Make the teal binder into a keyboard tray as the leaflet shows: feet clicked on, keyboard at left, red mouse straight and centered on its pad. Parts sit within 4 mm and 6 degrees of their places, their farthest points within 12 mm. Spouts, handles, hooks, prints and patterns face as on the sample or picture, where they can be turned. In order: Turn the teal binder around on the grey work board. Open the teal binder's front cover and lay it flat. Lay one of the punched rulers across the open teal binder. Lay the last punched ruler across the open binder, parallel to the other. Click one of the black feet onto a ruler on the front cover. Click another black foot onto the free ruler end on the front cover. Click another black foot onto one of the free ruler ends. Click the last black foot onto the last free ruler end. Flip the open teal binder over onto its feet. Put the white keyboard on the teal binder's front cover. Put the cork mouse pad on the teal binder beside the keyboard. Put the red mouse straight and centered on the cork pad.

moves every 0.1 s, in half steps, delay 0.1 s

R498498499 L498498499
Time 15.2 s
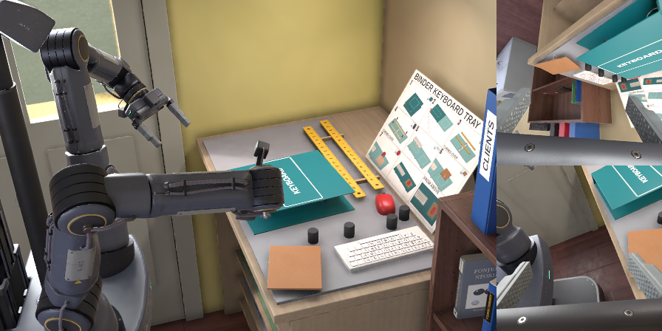C531 R488700546474560575596527511110e432647472 L442718657566563458557495582110e392639616

B500504498
B501515494
R498500501 B503529488
B505543482
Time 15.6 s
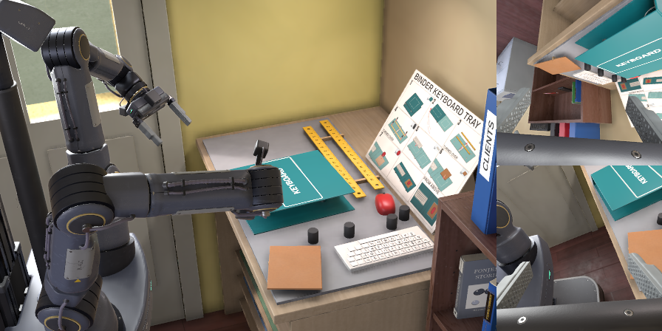C531 R487700547474560576596527511110e432647474 L443718658565563458558495582110e393639619

B505552477
B506559474
B506561474
B506559475
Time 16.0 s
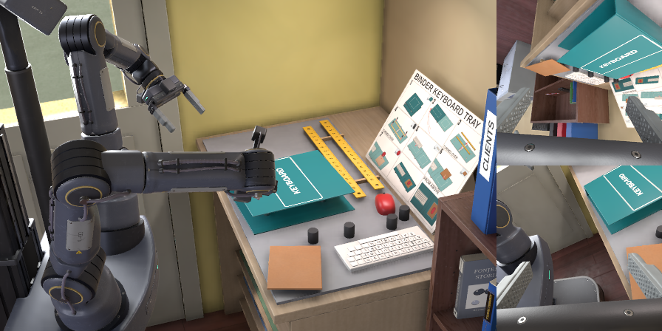C531 R488700565480560577596527504110e428647493 L451718679562563453563495577110e398639639

B506554477
B505545481
B503532486
B502518492
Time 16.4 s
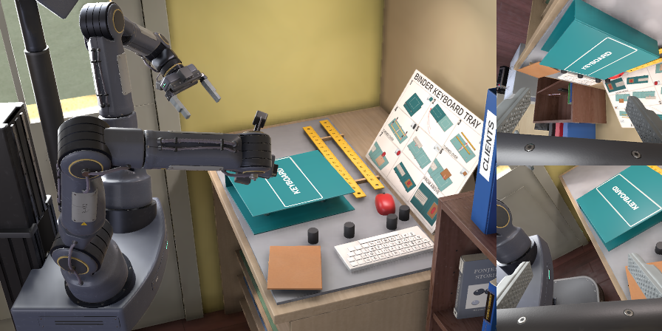C531 R489700580485561578596527498110e424647513 L460718696559563449568495573110e405639662

hold
hold
hold
hold
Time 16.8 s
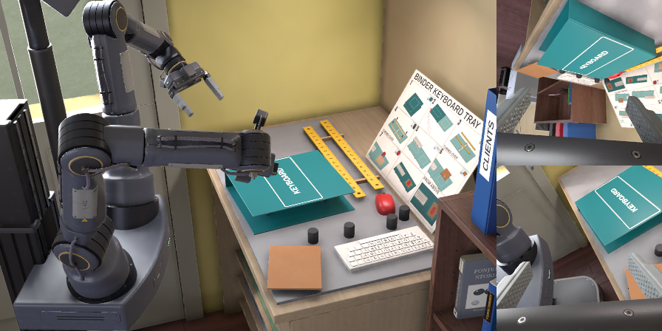C531 R490700581486560579596527496110e424647517 L462718698558563449569495572110e406639666

hold
L498500499
hold
hold
hold
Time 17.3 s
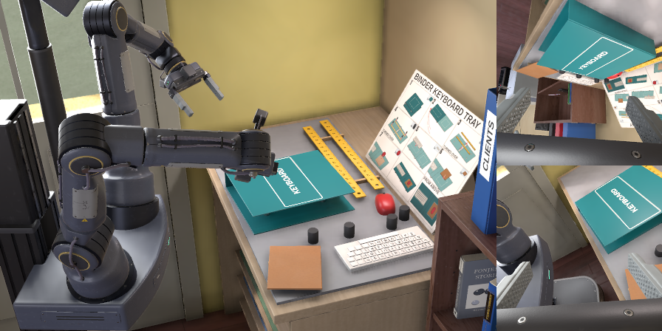C531 R490700582486560578596527497110e424647517 L462718698559563448569495572110e406639666

R496504507499496496460 L509502496502502501460
R494512517500490494460 L524508494503504503460
R490522530499480487460 L549518488505506503460
R487530540496474483500 L570526485507508506500
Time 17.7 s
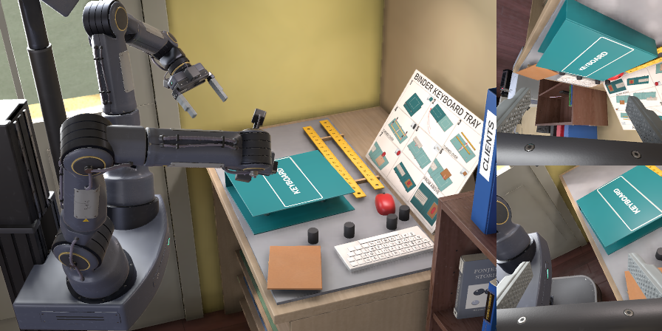C531 R489702584485561578597525500110e425648517 L464719698557564448570495571110e406640667

R486534546497470481460 L588532480509512506460
R484534545497470481460 L594534479510512509460
R487534542497470481460 L597536478512512509460
R487532540497470479460 L597534478513512507460
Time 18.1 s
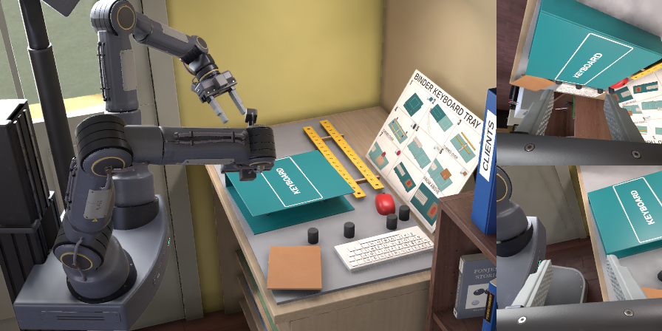C531 R487710594476566571597510522054e432649519 L485727693548571448577495564050e409642676

R488530538497470479460 L597534478511514507460
R486530538497470481467 L597534478511514507471
R488530538497470481500 L596536480511512507500
R488528536497470481500 L596534480513512507500
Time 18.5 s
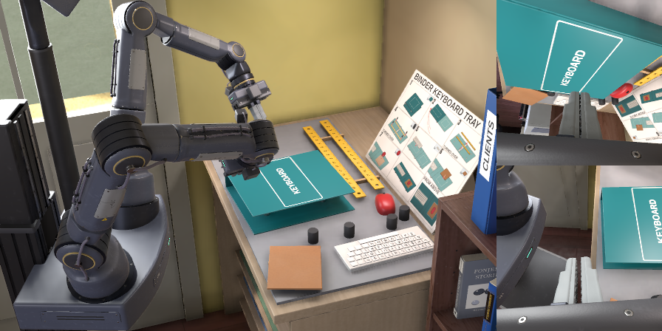C531 R484717603471571564590498544000e439651522 L506735688538577449583495555000e420648689

R488528536497470481500 L599534478512512509500
R489528534497470481500 L599534478510512509500
R489528534497470479500 L597536478511512507500
R489528534497470479500 L594534479513512507500e597560507
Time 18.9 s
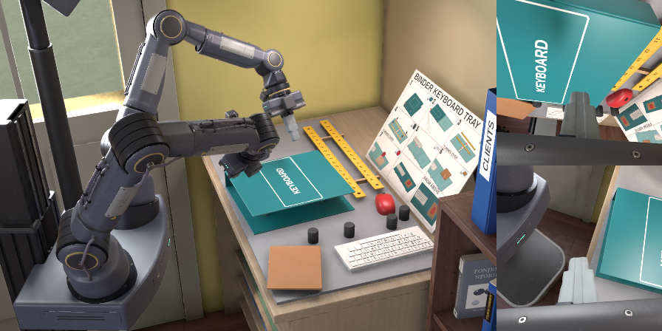C531 R483723611468577555577487563000e445653527 L527742684528583452588497547000e439658696

R489528534497470479500 L597534478513514507500
R491528533497470481500 L594534481511512507500
R491528533497470481500 L590532480511512507500
R491528533497470481500 L577526483509510506500
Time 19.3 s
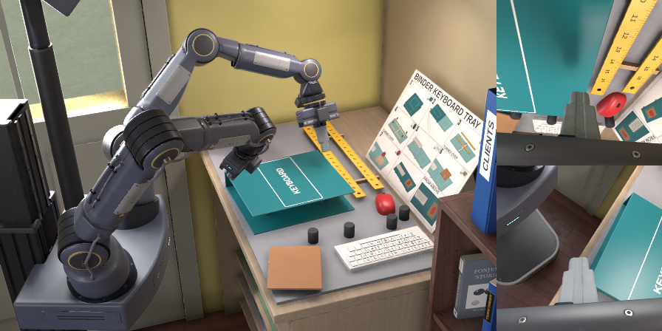C531 R481730619469583546557478579000e451655534 L548750679519588457593499538000e461672695

R489528534497470481500 L555518486507506504500
R489528534497470479500 L536510491504504501500
R491528535497470479500 L515502498
R492528537497470479500
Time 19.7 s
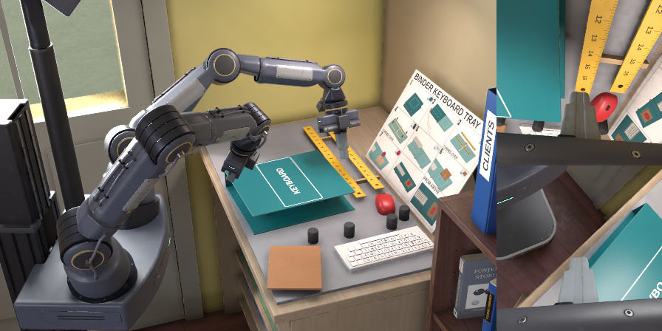C531 R480736626473589537534473590000e455657541 L559754677514591460594500533000e475684689

R492528537497470481500 L498498499
R492530537497470481500e518516542
R492532537497470479500e516516543
R492532539497470479500e513514547
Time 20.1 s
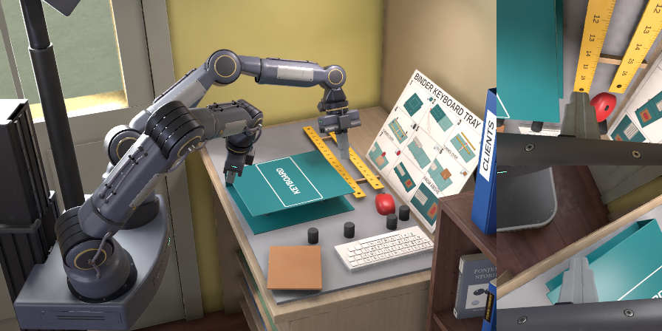C531 R478743635478593529509472596000e459659550 L559754677514591460594500533000e475685688

R491530541497470481500
R491532543497470481500
R491532543497470479500
R491530541497472481500
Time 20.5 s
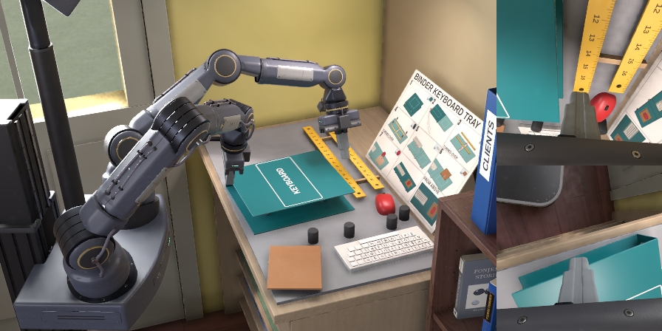C531 R477750644487597522484476596000e461662561 L560754677514591460594500533000e475685688

R494522531498480485500
R494516521501486490500
R496508509502492494500
R498502501
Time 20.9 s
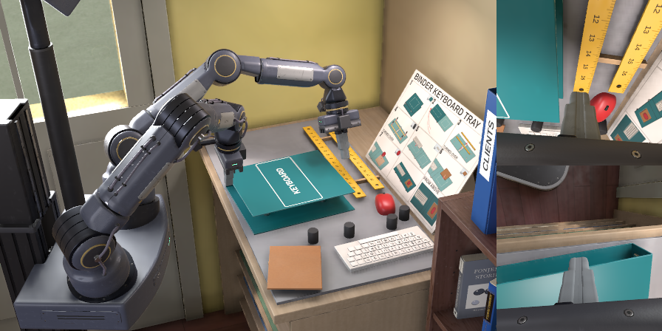C531 R476754651493598520468479592000e461664570 L559754677514591460594500533000e475685688

hold
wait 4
R497496497 L497496497
hold
R497498497 L497496497
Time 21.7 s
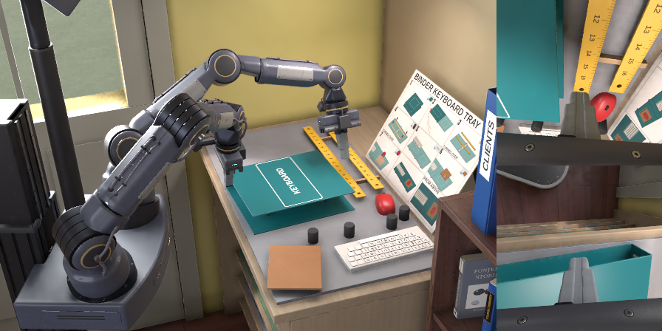C531 R476754651493598520468479592000e461664570 L559754677514591460594500533000e475684688

hold
hold
R501508498 L495506497
R502520499 L493518496
R505540497 L491538496502500501500
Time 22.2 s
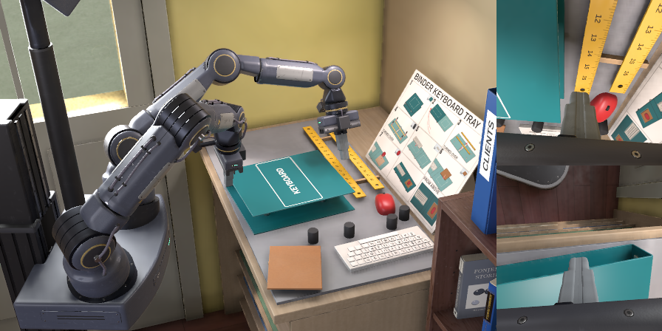C531 R476756651493598520468479592000e461664570 L559755676514590460594500533000e475684688

R506552500500500500500 L487552495
R510548501 L484548492
R514534504 L481534493
R515516504500500500500 L481514493
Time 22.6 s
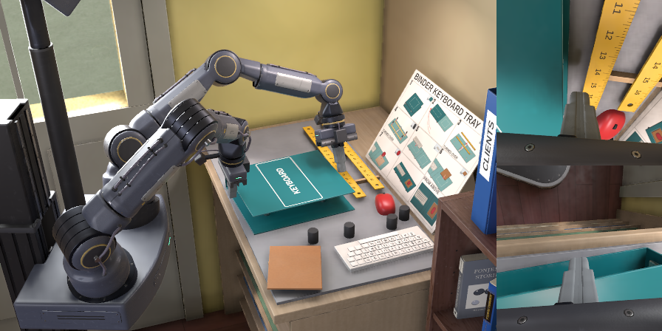C531 R478765651493598520468479592000e464669573 L557764676514591461594500533000e475685690

R514504504 L479504494
R505498505500498500500 L479498503500498500500
R496498507501496498500 L472498511499496502500
R487498509501492496500 L460498525499492502500
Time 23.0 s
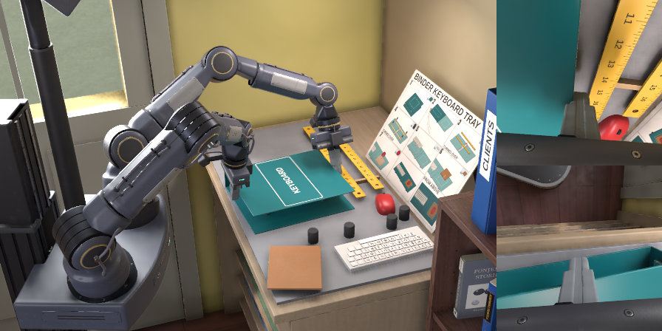C531 R479767652491598519467479592000e465671575 L554767677516591461594499535000e473683691

R480498511501486496500 L449498538499488504500
R471498515502480499500 L434498555499482504500
R471498517502478499500e504512509 L423498565497478503500
R471498517501474498500e505514512 L417498571498474501500
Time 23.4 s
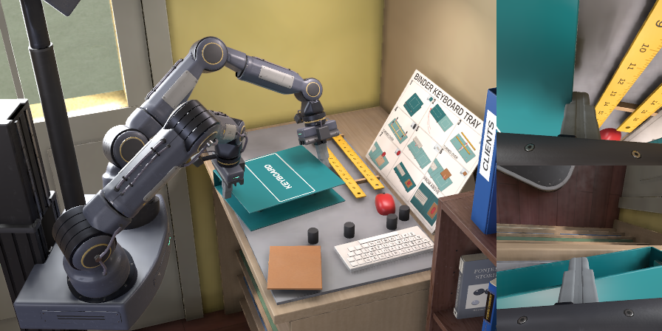C531 R473767654489598518456479587000e465671576 L544767687520591463589498545000e465678696

R475498516501470498500 L417498573499472502500
R484498512502468499500 L418498570499470504500
R494498509503466497500 L420498570499466504500
R507498504503466497500 L426498563497464503500e446476515
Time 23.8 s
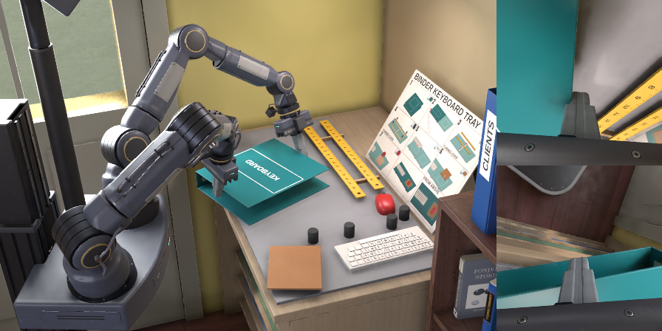C531 R467767656486598515438479576000e466674578 L529766705528591469577498564000e452670701

R518498501502464499500 L433498557497464503500
R530498495502462499500 L442498547497464503500
R540498490502462499500 L446498533497464503500
R543498484502462499500 L446498523498462501500
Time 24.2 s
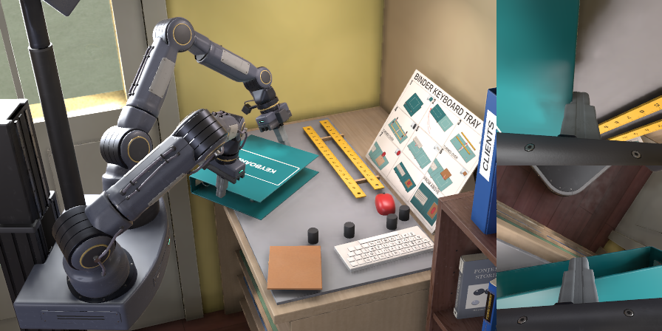C531 R470767655482598510420479556000e469678578 L518766718536591477557499582000e442665703

R546498483502462499500 L448498516498464501500
R548498483502462499500 L450496510498464501500
R549498488502464499500 L449496505498464501500
R550498490502464499500 L448498503498462501500
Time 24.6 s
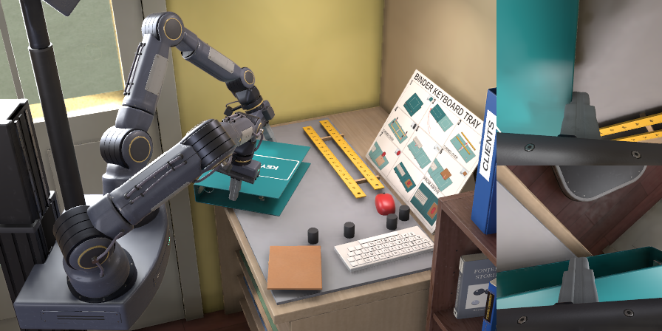C531 R480767650480598505408479532000e473682576 L508766724541590488532498595000e436660701

R551498495502462499500 L447498499497462503500
R548498498502462499500 L450496495498464501500
R547498502502462499500 L450496493496464499500
R546498506504462499500 L449498491496464501500
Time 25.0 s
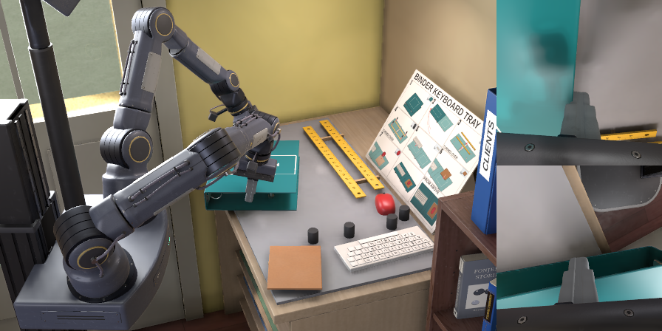C531 R491767648479598500402479506000e475688577 L497766726543591500505498600000e430655697

R547496510502462499500 L450498487498464501500
R543496511502466499500 L455496484498466499500
R536496513502470499500 L459496483498470499500
R524496512502476501500 L470496482498478499500
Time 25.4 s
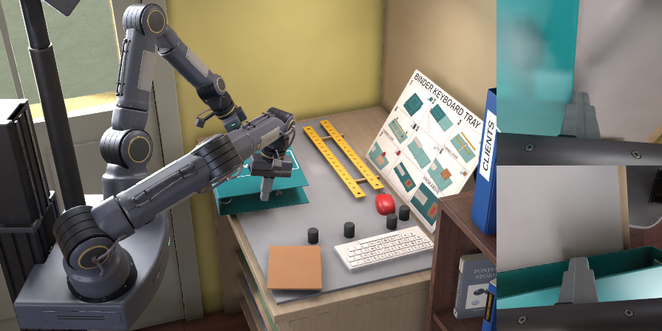C531 R501767648480598495404479480000e476695583 L487766726541590510479498598000e426650692

R512498509502484501500 L481498485496486499500
R502498509
hold
hold
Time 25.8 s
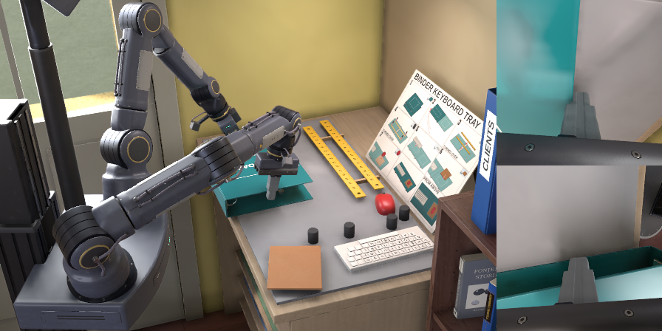C531 R504767649480598493407479472000e475699587 L483766725541590514470499595000e424649690

hold
R497496497 L499496498
R499494489 L497494505
R502476484 L495476513500500500500
R503456482e502484484 L494456515
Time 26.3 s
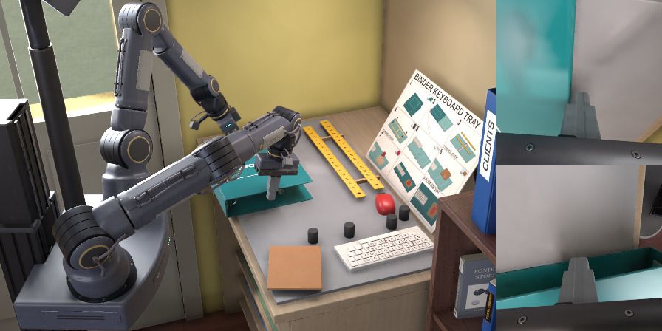C531 R505766648480598493407479471000e475698586 L483766726540591513471500596000e424649690

R501442488 L496442507
R500436494 L498436501
R496448499 L498448499
R496468499 L498468499
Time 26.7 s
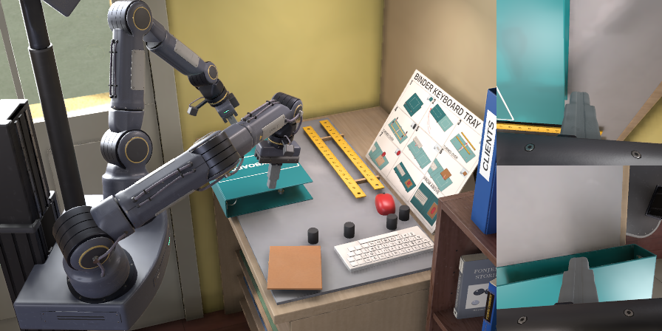C531 R505755646480598494407479471000e474694584 L482754728541590513471499596000e418645684

R498484499 L499484498
hold
hold
hold
B498504499
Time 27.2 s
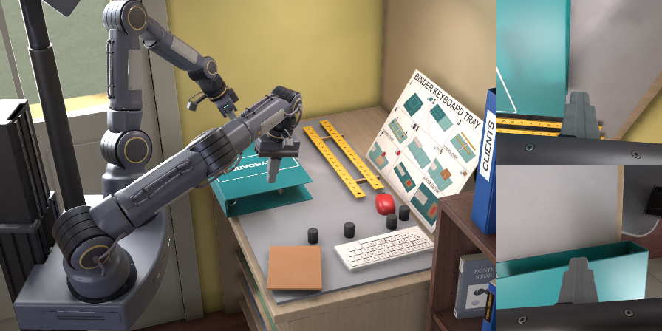C531 R505752647480598493407479471000e473692585 L482751728540591513470500596000e416644682

B494516498
B489529497
B487534496
B489528496
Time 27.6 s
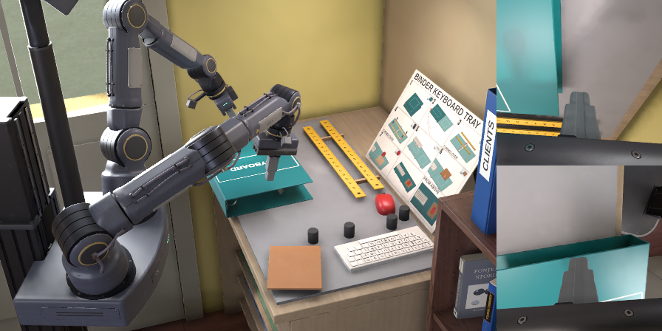C531 R504752650480598494406479472000e471692591 L482751731540591513471499596000e414644688

B494514498
hold
hold
hold
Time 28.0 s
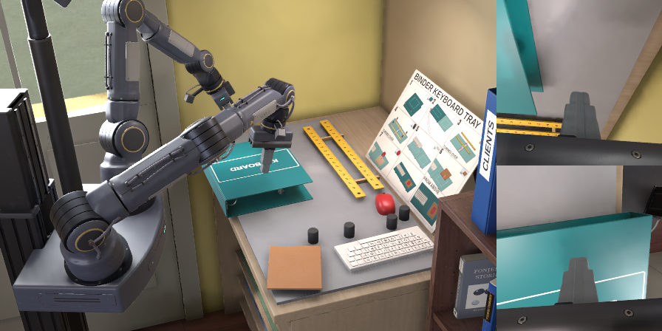C531 R501752659480598493406479472000e469692598 L479751741541591512472500596000e412644696

hold
hold
hold
hold
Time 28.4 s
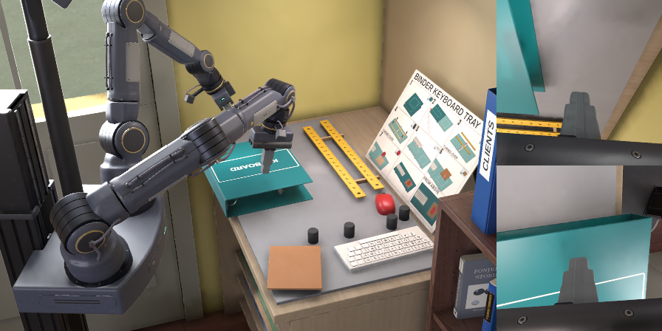C531 R501752659480598494406479472000e469692598 L479751741541591512472500596000e412644696

R485500502504500499500 L506498491500506500500
R471500509509500498500 L514498485500512500500
R448500517515502498500 L527500474500522500500
R425502526521502497500 L538500466500530500500
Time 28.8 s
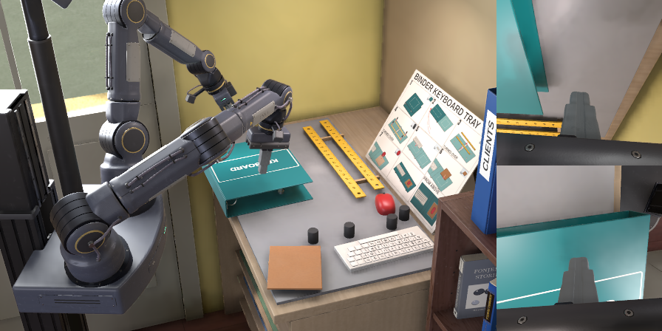C531 R499752660480598496406480472000e469690595 L481751739541591511476500597000e413645696

R407504532528502497500 L543500464500534500500
R398504535530502495500 L543500464501536498500
R395502537532502496500e497470458 L541500461501536498500
R397502537532502496500e496478468 L539500463500536500500
